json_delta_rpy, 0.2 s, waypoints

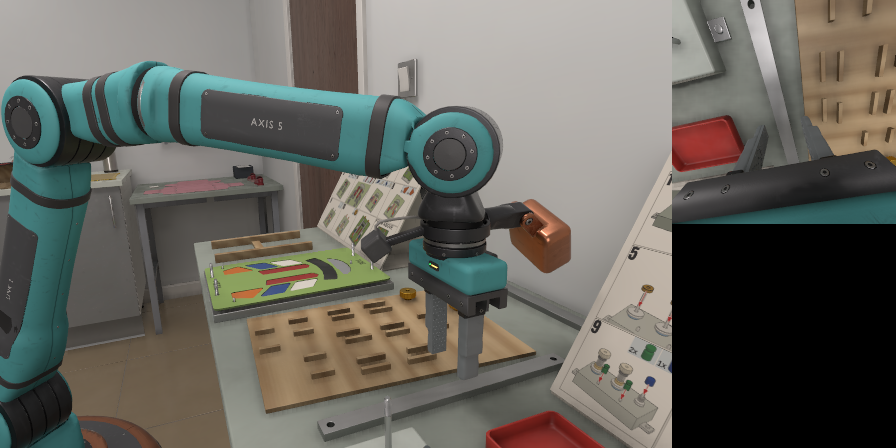R 472 -704 51, 0 0 -100, 29 96 0, 47. Camera 112 -980 310, 58 78 -24, 79 -61 -4

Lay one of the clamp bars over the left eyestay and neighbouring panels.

{"arm": {"position": {"x": 0.7, "y": -4.2, "z": -25.9}, "grip": 0.28}}
